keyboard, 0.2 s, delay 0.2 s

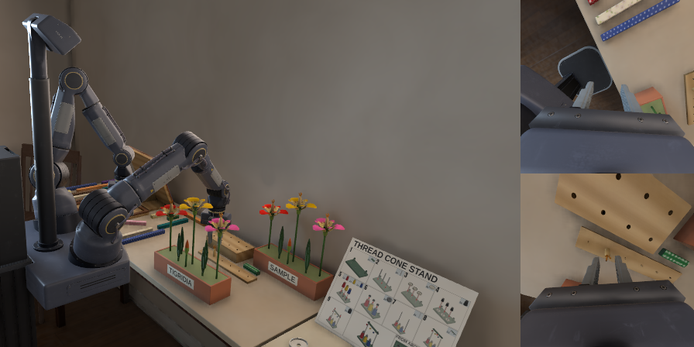R -112 848 1743, 0 100 -1, 96 0 -27, 28. L -465 743 1720, -1 100 0, 97 1 24, 50. Base. Camera 925, 2 30 95, 100 -8 0

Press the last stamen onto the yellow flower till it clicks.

R> f17 e1
